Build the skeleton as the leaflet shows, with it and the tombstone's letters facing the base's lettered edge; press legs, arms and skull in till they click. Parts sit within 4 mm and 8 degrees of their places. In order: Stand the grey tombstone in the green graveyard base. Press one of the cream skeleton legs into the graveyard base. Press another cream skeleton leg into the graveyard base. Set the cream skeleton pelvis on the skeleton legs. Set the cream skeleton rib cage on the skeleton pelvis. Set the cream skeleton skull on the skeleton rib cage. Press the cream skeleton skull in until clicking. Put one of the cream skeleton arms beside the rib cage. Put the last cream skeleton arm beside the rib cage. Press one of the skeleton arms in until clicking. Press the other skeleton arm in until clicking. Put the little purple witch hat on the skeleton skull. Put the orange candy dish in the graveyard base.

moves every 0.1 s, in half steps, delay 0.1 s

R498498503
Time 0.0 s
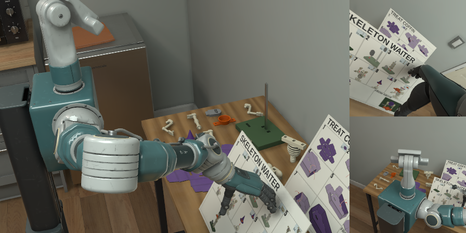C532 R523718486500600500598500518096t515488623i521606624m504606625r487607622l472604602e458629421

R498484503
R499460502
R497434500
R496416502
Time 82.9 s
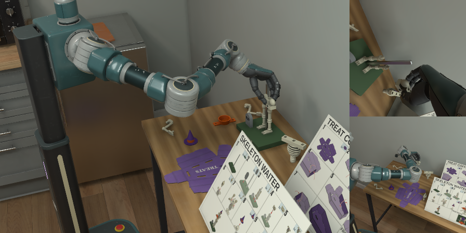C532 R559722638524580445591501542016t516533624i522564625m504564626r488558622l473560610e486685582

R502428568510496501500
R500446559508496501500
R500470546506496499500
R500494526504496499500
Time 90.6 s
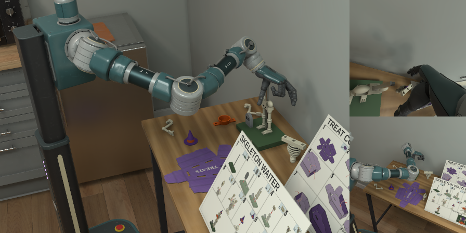C532 R567731632499597476596495474096t515488623i523605624m506606626r490540567l479540560e487692587

R518524443516534496500
R520522443516534496500
R520520443515536494500
R520516443513536494500e500498498
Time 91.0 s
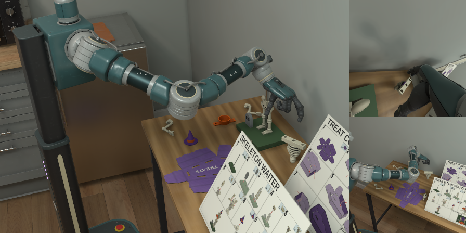C532 R571737620497599488586497449096t515488623i523605624m506606626r490540567l479540560e485693585

R520514445513534494500
R518512455511528494500
R511518466510520497500
R505520481504512497500
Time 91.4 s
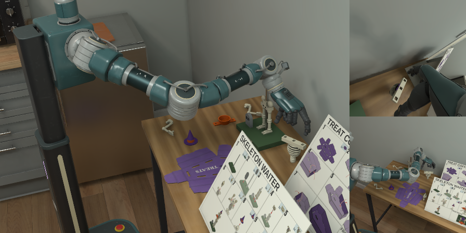C532 R576741609499600498572500431096t515488623i523605624m506606626r490540567l479540560e485693585

R501522492502506498500
R498516500
R496510501
hold
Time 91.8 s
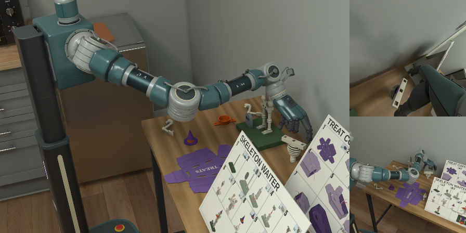C532 R577745607500600500569500428096t515488623i523605624m506606626r490540567l479540560e485695585

hold
hold
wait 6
R496508503
R496520503
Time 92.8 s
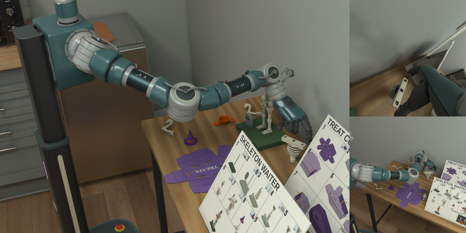C532 R577746607500600500569500428096t515488623i523605624m506606626r490540567l479540560e485695586

R496526503
R498524500
R496520501500500500500
R496516501
